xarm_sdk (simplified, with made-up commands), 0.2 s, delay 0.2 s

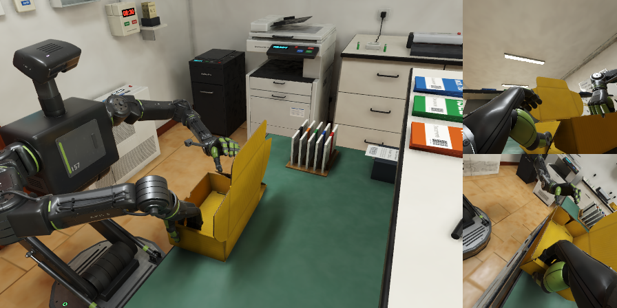R 547 -121 841, 1 -10 -99, -5 99 -10, 4, tips 17 38 123, 22 56 125, 4 57 124, -12 57 121, -27 57 109. L 520 185 884, 55 -81 -21, -42 -5 -91, 59, tips 13 -11 124, 21 -86 125, 4 -85 125, -13 -85 122, -27 -87 109. Base. Camera 966 -601 1460, -40 76 -52, 90 44 -5
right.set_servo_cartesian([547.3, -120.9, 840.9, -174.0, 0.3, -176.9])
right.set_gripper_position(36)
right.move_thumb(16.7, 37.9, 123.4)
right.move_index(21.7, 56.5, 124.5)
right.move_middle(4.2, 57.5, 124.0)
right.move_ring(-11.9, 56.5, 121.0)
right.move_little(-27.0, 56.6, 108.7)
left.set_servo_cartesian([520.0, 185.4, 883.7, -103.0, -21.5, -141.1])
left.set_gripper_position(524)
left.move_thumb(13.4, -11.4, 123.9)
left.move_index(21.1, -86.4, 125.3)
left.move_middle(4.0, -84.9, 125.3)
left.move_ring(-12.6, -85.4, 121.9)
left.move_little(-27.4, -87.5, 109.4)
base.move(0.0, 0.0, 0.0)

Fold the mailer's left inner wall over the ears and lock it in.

right.set_servo_cartesian([546.2, -119.6, 835.0, -173.9, -0.1, -176.6])
right.set_gripper_position(0)
right.move_thumb(18.6, 68.4, 108.5)
right.move_index(20.6, 42.8, 119.5)
right.move_middle(4.2, 55.1, 123.1)
right.move_ring(-11.6, 53.8, 120.0)
right.move_little(-27.1, 56.6, 108.7)
left.set_servo_cartesian([524.3, 161.5, 890.0, -106.4, -19.1, -155.8])
left.set_gripper_position(603)
left.move_thumb(20.4, -2.4, 123.9)
left.move_index(20.9, -85.7, 125.3)
left.move_middle(4.0, -85.4, 125.3)
left.move_ring(-12.6, -85.8, 121.9)
left.move_little(-27.3, -87.3, 109.4)
base.move(0.1, -0.1, 0.0)
